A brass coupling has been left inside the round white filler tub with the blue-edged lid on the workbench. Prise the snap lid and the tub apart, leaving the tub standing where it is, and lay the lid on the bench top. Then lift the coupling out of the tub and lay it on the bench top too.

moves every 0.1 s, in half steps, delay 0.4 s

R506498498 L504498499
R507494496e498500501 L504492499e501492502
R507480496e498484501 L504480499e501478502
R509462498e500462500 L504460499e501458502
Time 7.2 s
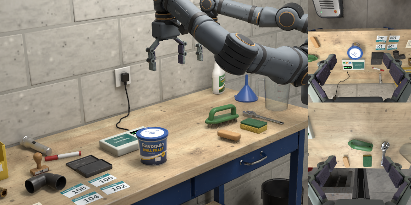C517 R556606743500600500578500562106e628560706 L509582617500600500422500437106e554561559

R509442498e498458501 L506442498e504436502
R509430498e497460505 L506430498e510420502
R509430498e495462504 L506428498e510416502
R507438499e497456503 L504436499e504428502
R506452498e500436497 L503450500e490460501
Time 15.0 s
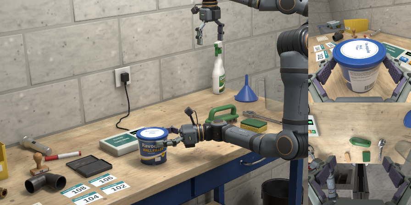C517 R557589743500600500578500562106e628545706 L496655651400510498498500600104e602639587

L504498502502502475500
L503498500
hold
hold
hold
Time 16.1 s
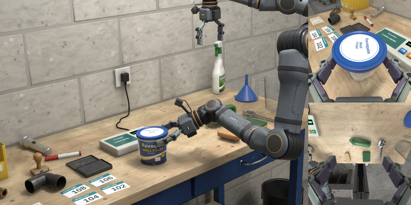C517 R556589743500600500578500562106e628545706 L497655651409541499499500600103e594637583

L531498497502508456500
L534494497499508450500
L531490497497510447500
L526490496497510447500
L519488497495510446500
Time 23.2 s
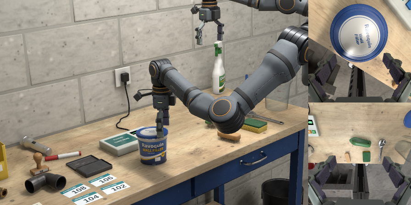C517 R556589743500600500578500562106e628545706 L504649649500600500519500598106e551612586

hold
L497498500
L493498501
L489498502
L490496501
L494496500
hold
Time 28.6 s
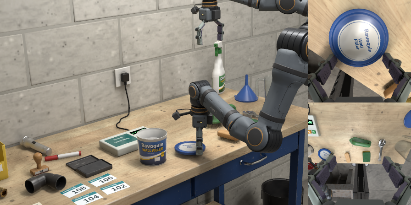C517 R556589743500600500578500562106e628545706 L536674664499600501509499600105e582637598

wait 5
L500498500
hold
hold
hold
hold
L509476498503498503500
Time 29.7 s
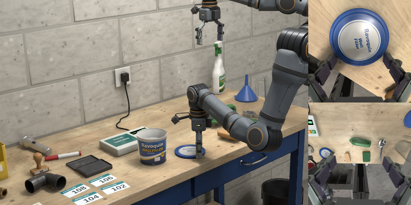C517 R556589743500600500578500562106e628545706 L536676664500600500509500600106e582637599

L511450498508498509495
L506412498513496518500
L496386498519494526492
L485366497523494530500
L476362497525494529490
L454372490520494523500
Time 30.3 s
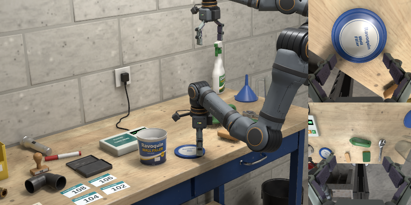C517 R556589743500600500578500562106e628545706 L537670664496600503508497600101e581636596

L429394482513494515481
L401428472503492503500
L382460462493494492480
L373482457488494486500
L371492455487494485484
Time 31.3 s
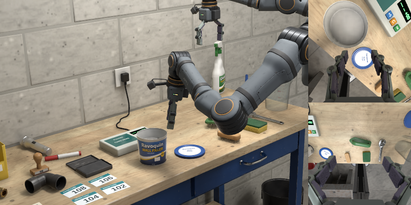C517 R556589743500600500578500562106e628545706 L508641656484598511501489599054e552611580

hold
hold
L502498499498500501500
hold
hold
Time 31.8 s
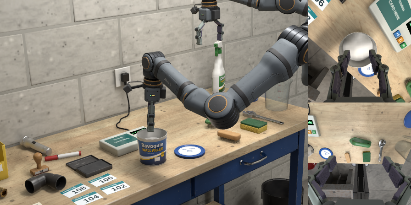C517 R556589743500600500578500562106e628545706 L492641651491599505498495600048e548610590

hold
L504524499499500496500
L506550498496500490500
L506578498494500484500
L506590498494500484500
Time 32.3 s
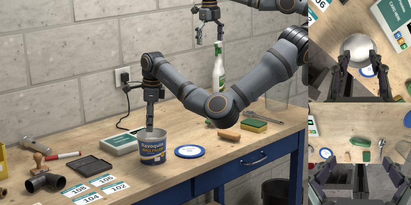C517 R556589743500600500578500562106e628545706 L491641651490599504498496600048e548610591

L504592499495500488500
L504586499
L504574499
L506564498
L504550499
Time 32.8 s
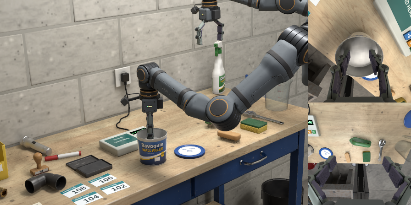C517 R556589743500600500578500562106e628545706 L492655651499600501498499600048e551615596

L504538499
L503522500
hold
L504502499
L504498499500500500470
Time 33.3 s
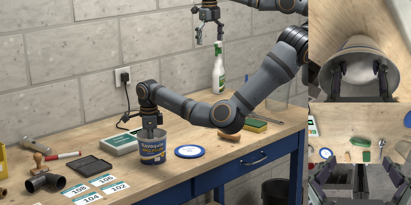C517 R556589743500600500578500562106e628545706 L492668651500600500498500600048e554619598

hold
hold
hold
hold
hold
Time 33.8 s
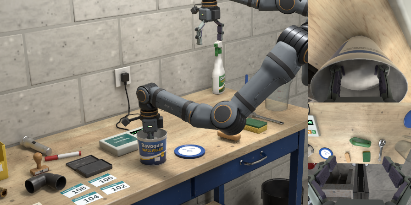C517 R556589743500600500578500562106e628545706 L492670651500600500498500600048e554619598

hold
hold
L502494499
L502470499
L502442499
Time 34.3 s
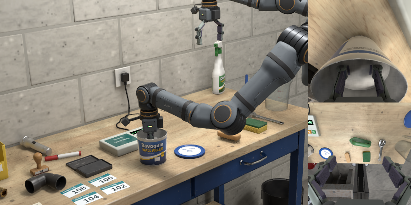C517 R556589743500600500578500562106e628545706 L492670651500600500498500600029e554619598

L503410500500500503500
L503392497501500504500
L504388499502500509500
L503392497505500512500
L502404499506500513500
L503420500505500512500
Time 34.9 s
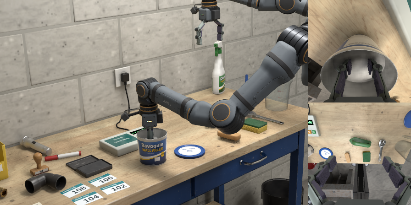C517 R556589743500600500578500562106e628545706 L492663651500600500498500600029e553618597

L503446500
L504470499501500504500
hold
hold
hold
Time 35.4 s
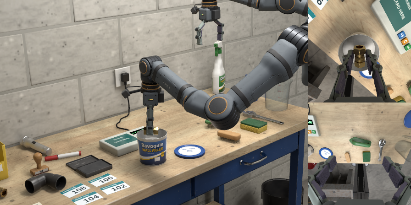C517 R556589743500600500578500562106e628545706 L491642651492600503498497600029e548611591

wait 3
L504496499
hold
hold
L494496471500500497500
L483496441498500494500
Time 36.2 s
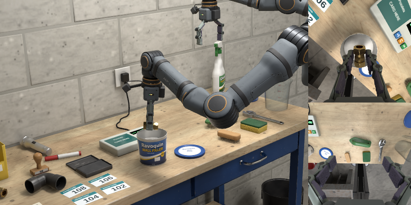C517 R556589743500600500578500562106e628545706 L492640651491599504498496600029e548610591

L470494404496500490500
L464496385495502488500
L461510378495502488500
L464532385496502490500
L471564406496500493500
L478590429
L487602448
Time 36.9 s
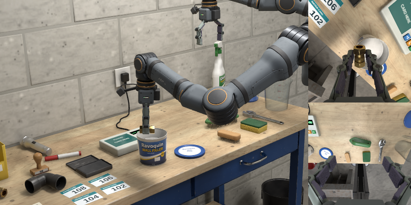C517 R556589743500600500578500562106e628545706 L487640637496600502499498600029e546599578

L491604463
L496594474
L501580483
L502562490
L505546496
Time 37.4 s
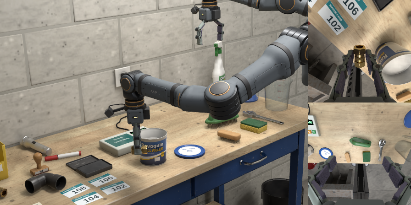C517 R556589743500600500578500562106e628545706 L481655621501600500499500600029e548599573

L504526499
hold
hold
hold
L504498499500500500515
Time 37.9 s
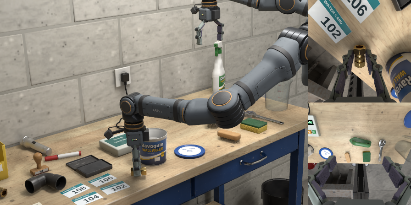C517 R556589743500600500578500562106e628545706 L480670618500600500499500600029e550605576

hold
hold
hold
hold
hold
L504492499
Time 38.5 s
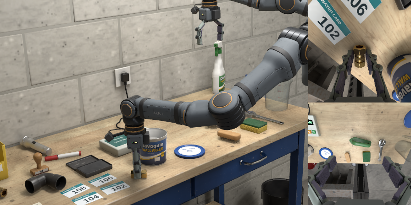C517 R556589743500600500578500562106e628545706 L480671618500600500499500600038e550605577

L504470499
L503440497500500500504
L500410494
L498388489500500500517
L496378480
L495378473500500500531
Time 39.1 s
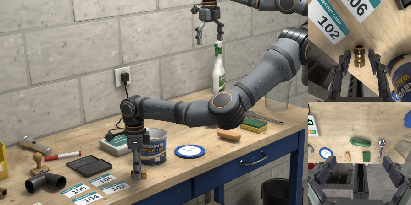C517 R556589743500600500578500562106e628545706 L480669618500600500499500600045e550604575

L494384468
L494394468500500500533
L494408468
L496424471
L500448479
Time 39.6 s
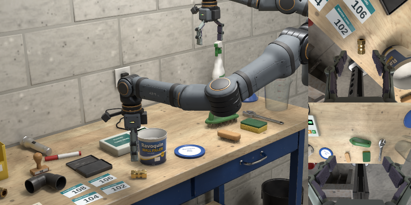C517 R556589743500600500578500562106e628545706 L479650616500600500499500600067e546591570

hold
hold
hold
hold
hold
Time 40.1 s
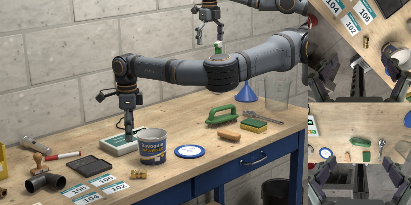C517 R556589743500600500578500562106e628545706 L476633610500600500499500600100e545572565

hold
hold
hold
hold
hold
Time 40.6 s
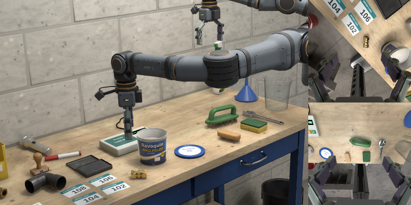C517 R556589743500600500578500562106e628545706 L476632610500600500499500600100e545572565

hold
hold
hold
hold
hold
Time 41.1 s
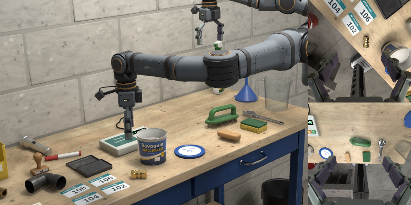C517 R556589743500600500578500562106e628545706 L476632610500600500499500600100e545572565

done
